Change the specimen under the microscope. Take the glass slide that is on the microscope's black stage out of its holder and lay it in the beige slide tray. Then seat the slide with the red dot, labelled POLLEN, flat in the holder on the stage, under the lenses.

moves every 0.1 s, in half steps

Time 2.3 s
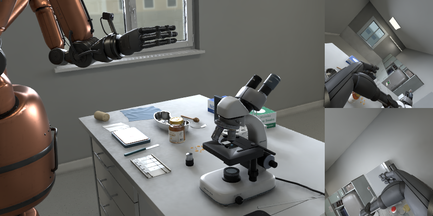C517 R500516456597498526524478406081t513490603i518589604m503590605r489590602e419457466 L442541584572489431430490429081t513510603i518411604m503411605r489410602e365477610

hold
R500504500 L500504500
R500514500e500514500 L500514500e500514500
R500526500e496528499 L500526500e498528499
R500538500e498540499 L500538500e498540499
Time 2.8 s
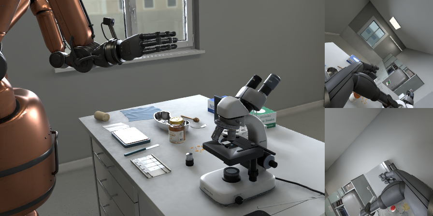C517 R501519456597498526524478406081t513490603i518589604m503590605r489590602e419460467 L442545584572489431430490429081t513510603i518411604m503411605r489410602e365481610

R498548499e507546504 L498548499e503548503
R498552499e511548506 L498552499e507552504
R500546500e506544502 L500546500e503546503
R500540500e500540500 L500540500e500540500
R498538499e498540499 L500538500e500540500
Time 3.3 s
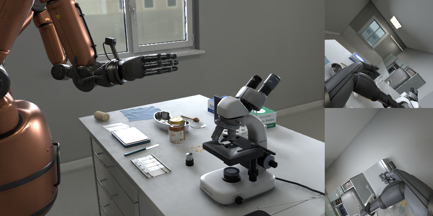C517 R500533456597498526524478406081t513490603i518589604m503590605r489590602e421472468 L442558584572489431430490429081t513510603i518411604m503411605r489410602e366493611

R498540499e500540500 L500538500e500540500
R500540500e500540500 L500538500e500540500
R502538501e498540499 L500538500e498538499
R500538500e498540499 L498540499e498540499
R498540499e498540499 L498540499e500540500
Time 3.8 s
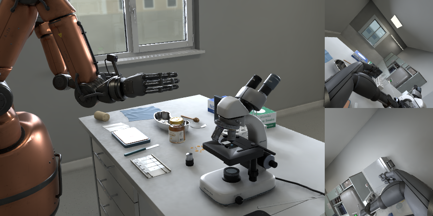C517 R500544456597498526524478406081t513490603i518589604m503590605r489590602e420483468 L442569584572489431430490429081t513510603i518411604m503411605r489410602e366504611

R498540499e498542499 L498540499e501540498
R500536500e495538496 L500536500e497536497
R500526500e486532491 L500526500e494528494
R500512500e490518493 L500512500e495514496
hold
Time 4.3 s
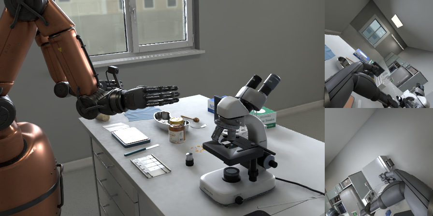C517 R500550456597498526525478406081t513490603i518589604m503590605r489590602e418492466 L442576584572489431430490429081t513510603i518411604m503411605r489410602e365512610

hold
hold
hold
R505512491504498508500
R514526481510496516500
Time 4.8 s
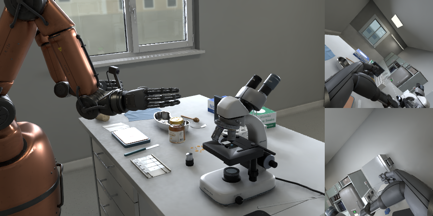C517 R501552455596501527526481405081t513490603i518589604m503590605r489590602e419492466 L442576584572489431430490429081t513510603i518411604m503411605r489410602e365512610

R524538472514494523500
R530548465516492530500
R533552462516492535500
R533552462518492535500
R532550464519492533500
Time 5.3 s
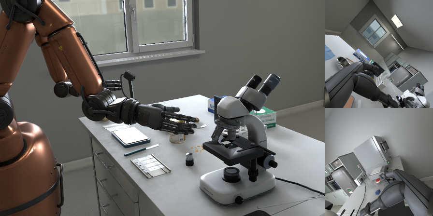C517 R510566446591523535535504406081t513490603i518589604m503590605r489590602e419493461 L442576584572489431430490429081t513510603i518411604m503411605r489410602e365512610

R532552464519492533500
R534554465518492535500
R535552463518492535500
R532554464516492535500
R532552466517492533500
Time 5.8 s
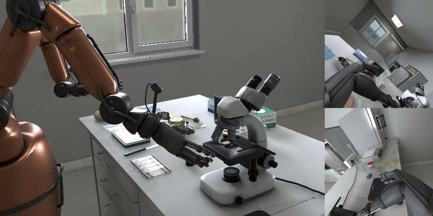C517 R518581437577542547537531412081t513490603i518589604m503590605r489590602e424498455 L442576584572489431430490429081t513510603i518411604m503411605r489410602e365512610

R530546472516492530500
R524540476515492526500
R520538483512494523500
R515534492509496519500
R512518495507498513500
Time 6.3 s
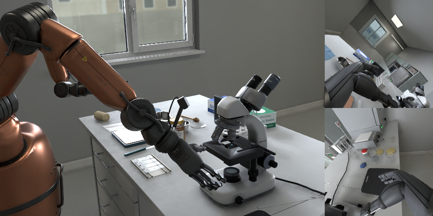C517 R524592432565552556532548419081t513490603i518589604m503590605r489590602e427508438 L442576584572489431430490429081t513510603i518411604m503411605r489410602e365512610

R511510497503498509500e483542428
R511508497504496508500e482550425
R511506493506498508500e486548437
R512506495506498508500
R516512503507496511500
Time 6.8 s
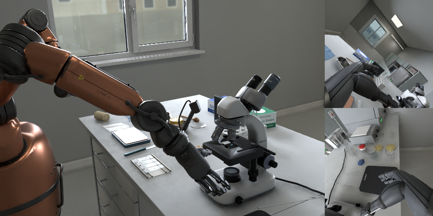C517 R527594430560554559529554421081t513490603i518589604m503590605r489590602e423519422 L442576584572489431430490429081t513510603i518411604m503411605r489410602e365512610

R526526510512494521500
R536534518516492528500
R542534532519490533500
R540528546518492531500
R532520544513494525500
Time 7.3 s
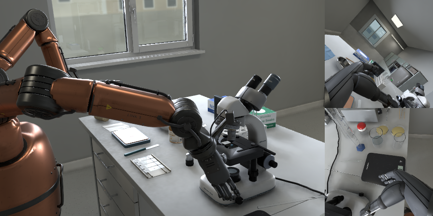C517 R536602439540557571518572433081t513490603i518589604m503590605r489590602e435540422 L442576584572489431430490429081t513510603i518411604m503411605r489410602e365512610

R521514532509496518500
R510506514505498510500
hold
R498498499
hold
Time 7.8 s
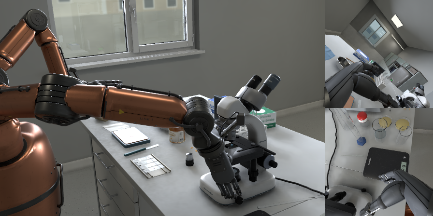C517 R538604442535557574514575435081t513490603i518589604m503590605r489590602e441545427 L442576584572489431430490429081t513510603i518411604m503411605r489410602e365512610

hold
R508504515
R517508533500498500500
R525512552
R530514564
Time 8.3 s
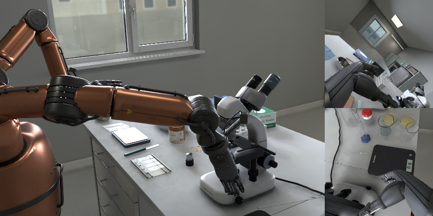C517 R542606450535557574514575436081t513490603i518589604m503590605r489590602e444547431 L442576584572489431430490429081t513510603i518411604m503411605r489410602e365512610

R533514569
R531514568500498500500
R527510559
R522506549
R515504538
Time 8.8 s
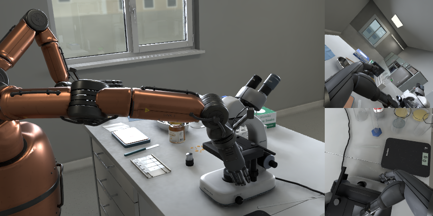C517 R549609466534557575515575436081t513490603i518589604m503590605r489590602e452553445 L442576584572489431430490429081t513510603i518411604m503411605r489410602e365512610

R511502526
R507500513
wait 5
R500498500
hold
hold
hold
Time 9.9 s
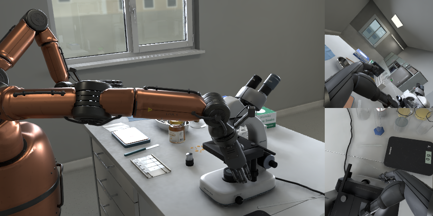C517 R551609468534557575515575436081t513490603i518589604m503590605r489590602e453555449 L442576584572489431430490429081t513510603i518411604m503411605r489410602e365512610

R500500500
R503502505
R504504508
R503506505
R500506500
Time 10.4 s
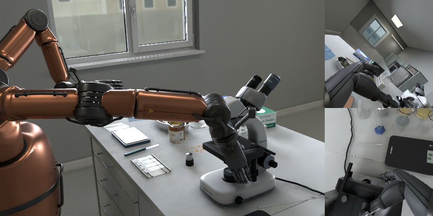C517 R551610469534557575515575436081t513490603i518589604m503590605r489590602e454556451 L442576584572489431430490429081t513510603i518411604m503411605r489410602e365512610

R498506499
R498506499
R500506500
R500508500
R499508502
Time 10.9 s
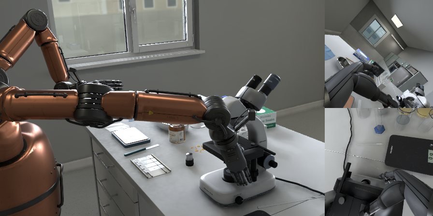C517 R551611469534557575515575436081t514486602i518589604m503590605r489590602e454557451 L442576584572489431430490429081t513510603i518411604m503411605r489410602e365512610

R500508500t499504501
R500510500t498505502
R500500500500500500500t498507502
Rt497509503
Rt497509503
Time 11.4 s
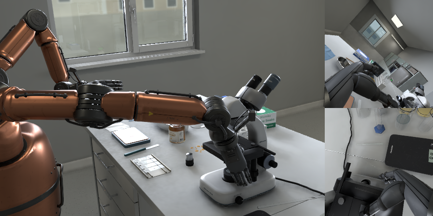C517 R551612469534556575515576436081t514486602i518589604m503590605r489590602e454557451 L442576584572489431430490429081t513510603i518411604m503411605r489410602e365512610

Rt497509503
R500502500
Rt497509503
Rt497510503
R492504499496508501500
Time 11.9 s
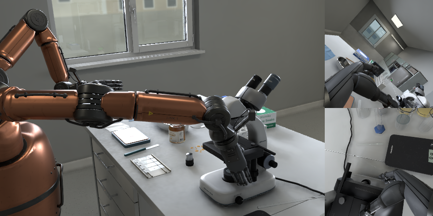C517 R551611469535556575515576436081t513488602i518589604m503590605r489590602e454557451 L442576584572489431430490429081t513510603i518411604m503411605r489410602e365512610

R484506499496518501500
R476508497496524501500t497510503
R472508495498526499500
R471508497498528499500t495511503
R471508499497528501500
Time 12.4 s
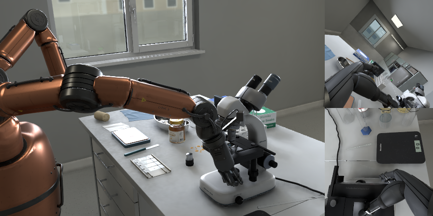C517 R546611468551557564500575434081t515487603i518589604m503590605r489590602e449544443 L442576584572489431430490429081t513510603i518411604m503411605r489410602e365512610

R473508500497526501500t494512503
R475508500497524501500
R477508501497522501500t493513503
R479508502499520502500
R485508501497514501500t493514503
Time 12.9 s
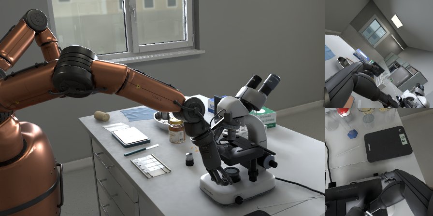C517 R541611468563557553487575435081t514488603i518589604m503590605r489590602e447534444 L442576584572489431430490429081t513510603i518411604m503411605r489410602e365512610

R494508500
Rt493514503
hold
Rt493514503
R498508493t494515503
R497506484499504504500t494515503
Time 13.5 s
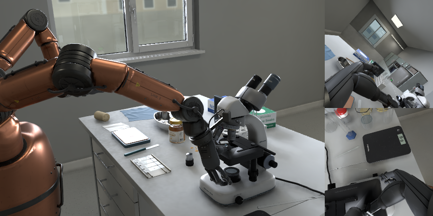C517 R540611468564557551486575435081t512488603i518589604m503590605r489590602e447533445 L442576584572489431430490429081t513510603i518411604m503411605r489410602e365512610

R496506472497506503500
R495504463497508501500t495515503e495502484
R494506458497510501500t497515503
R491506457497510501500
R488506458497508501500t499515503
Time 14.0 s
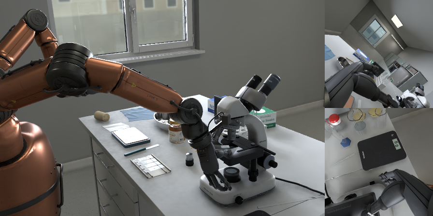C517 R539610459568557546481575436081t509490603i518589604m503590605r489590602e445532441 L442576584572489431430490429081t513510603i518411604m503411605r489410602e365512610

R487508460499508502500t500514503
R491506470
R495506484t500513503
R497502495t500512503
R499498497t501512503
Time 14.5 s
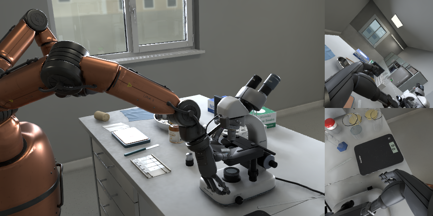C517 R538610454569557545479575437081t511492604i518589604m503590605r489590602e443531439 L442576584572489431430490429081t513510603i518411604m503411605r489410602e365512610

R499490497t500511502
R501484498t500508502
R500488500t500505501
Rt501500500
Rt501493498
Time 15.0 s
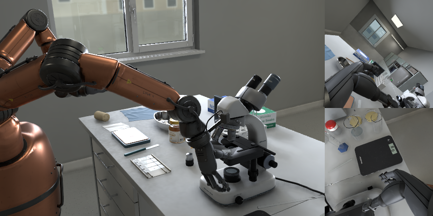C517 R538608454569558544478574437077t512500606i518589604m503590605r489590602e443529439 L442576584572489431430490429081t513510603i518411604m503411605r489410602e365512610

R500498500t501490498
Rt501491498
Rm500497500
Ri498500500m500480498r500487501
Ri496500500m501457483r500463494
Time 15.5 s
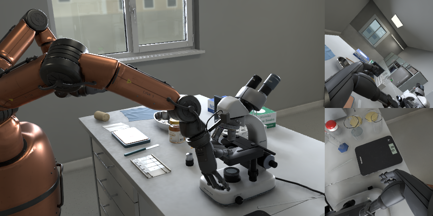C517 R538607454569558544478574437080t513490603i517589604m503576604r489581603e443529439 L442576584572489431430490429081t513510603i518411604m503411605r489410602e365512610

Ri496500500m502454463r502448471
Ri497500500m501471463r502460456
Rm501490478r502484464
Rr501497483
Rm500499496r500499494
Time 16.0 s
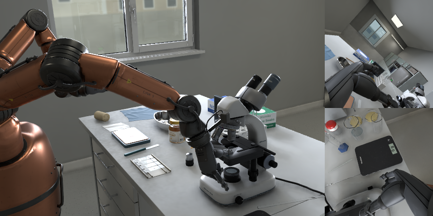C517 R538607454569558544478574437061t513490603i513589604m505537566r492534559e443529439 L442576584572489431430490429081t513510603i518411604m503411605r489410602e365512610

Rt500503501i500497501r500499496
R501496498496494499500t500509500i500490499r500500497
R504494495492488498500t500511496i500489496
R507490492488478498500t500512492i500487488
R507488490484470497500t499512487i500489488
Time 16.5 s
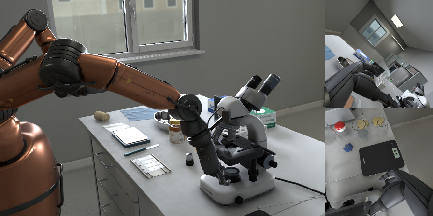C517 R539606453564560548487570430038t513504599i513572597m505537563r492534555e442529439 L442576584572489431430490429081t513510603i518411604m503411605r489410602e365512610

R508486488483468495500t500512490i500490492
R508486488483468495500t500505497i500501500
R509486490482468496500t500508499i501492497m500500498r500500499
R508488494482468496500t500503498i500497498m500500499r500501500
R508488496483468495500t501511496i502489496m500500498r500500499
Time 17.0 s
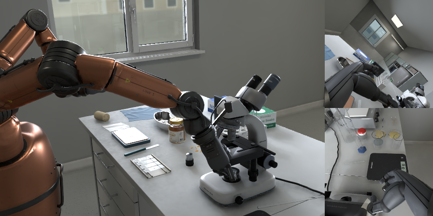C517 R540603451551566555513557419021t513516591i514563591m505537562r492534555e442530437 L442576584572489431430490429081t513510603i518411604m503411605r489410602e365512610

R504490499483466495500t500500498i500498500m500500501r500500501
R504490501480466496500t500506498i501492498m500500499r500500499e497506491
R503492505482468496500t500496501i499504502m500500501r500500501
R502494507483468495500
R499494508483468495500
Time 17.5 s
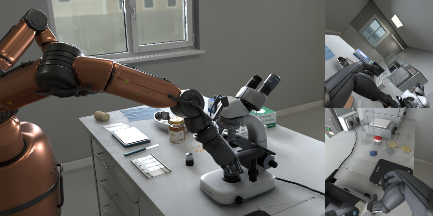C517 R541601452536574556540542419020t514516590i514562592m505537562r492534556e441531435 L442576584572489431430490429081t513510603i518411604m503411605r489410602e365512610

R499494510482468496500
R500494513482468496500
R500496515483468495500
R497496516483468495500
R498496514482468496500
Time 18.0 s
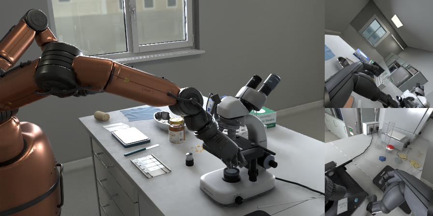C517 R540600456523582552565527429022t514515591i513563592m505537562r492534556e441531435 L442576584572489431430490429081t513510603i518411604m503411605r489410602e365512610

R498496514482466496500
R498498514482466496500
R499498516483468495500
R499498516483468495500e498508493
R497498516482468496500
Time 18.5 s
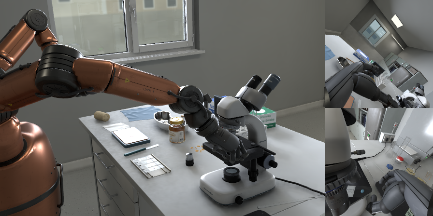C517 R539600459511590543585514449022t514515591i513563592m505537562r492534556e441532434 L442576584572489431430490429081t513510603i518411604m503411605r489410602e365512610

R498500514482468496500
R500500515483468495500
R500502513482468496500
R498502512482468496500
R500504513484468497500
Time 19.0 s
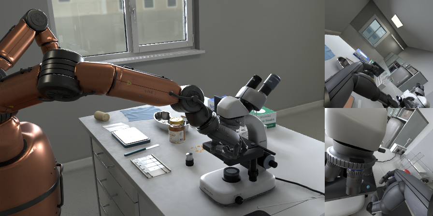C517 R539601462504596529597504475022t514515591i513563592m505537562r492534556e441534434 L442576584572489431430490429081t513510603i518411604m503411605r489410602e365512610

R500506513485468495500
R501504511485472495500
R500502506489478496500
R499500504494488498500
R499500502498496499500
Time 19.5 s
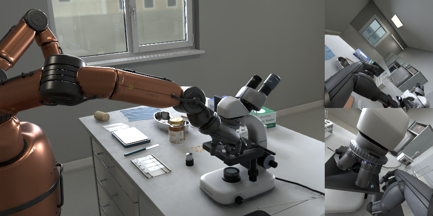C517 R539602464502598520600500494022t514515591i513563592m505537562r492534556e442537433 L442576584572489431430490429081t513510603i518411604m503411605r489410602e365512610

R500500500
hold
hold
R502502501
R506504502
R506506502
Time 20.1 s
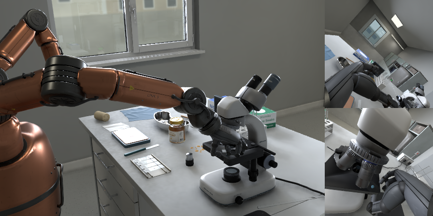C517 R540603464502598520600500494022t514515591i513563592m505537562r492534556e443537434 L442576584572489431430490429081t513510603i518411604m503411605r489410602e365512610

R502504501
R498504499
R498504499
R500506500
R500500500i500501500
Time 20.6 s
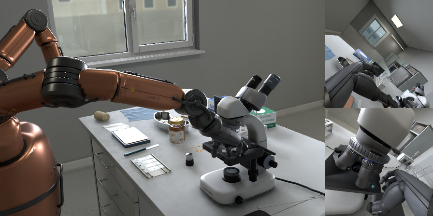C517 R540604464502598520600499494021t514515591i514562591m505537562r492534556e443538434 L442576584572489431430490429081t513510603i518411604m503411605r489410602e365512610

hold
hold
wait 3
R500498494
R498496487
R498498480
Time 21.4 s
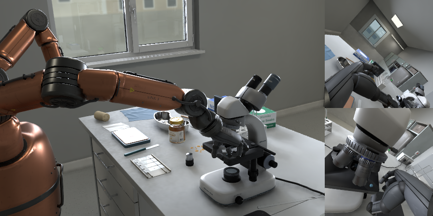C517 R540603463502598520600500494022t514515591i513564592m505537562r492534556e443538433 L442576584572489431430490429081t513510603i518411604m503411605r489410602e365512610

R498500480
R500504487
R499506496
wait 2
R500500500
Rt500505500i500495500
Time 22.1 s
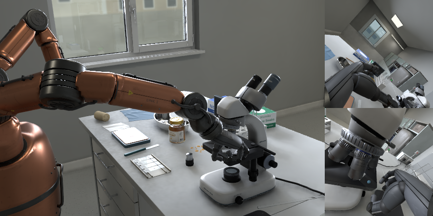C517 R540604460502598520600500494022t514515591i513564592m505537562r492534556e442539432 L442576584572489431430490429081t513510603i518411604m503411605r489410602e365512610

hold
Ri501495500
Ri501495500
Rt501502500i501495500
Rt500498500i500495500
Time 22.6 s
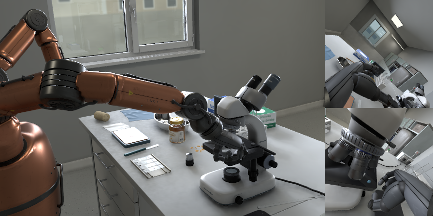C517 R540604460502598520600500494013t514520591i515556592m505537562r492534556e442539432 L442576584572489431430490429081t513510603i518411604m503411605r489410602e365512610

Rt500499499i500499499
Rt500502499i500498499m500500498r500500498
R500496500i500499499m500500497
R500488500t500503499i500497499r500500497
R500482500t500503499i501496499m500500497
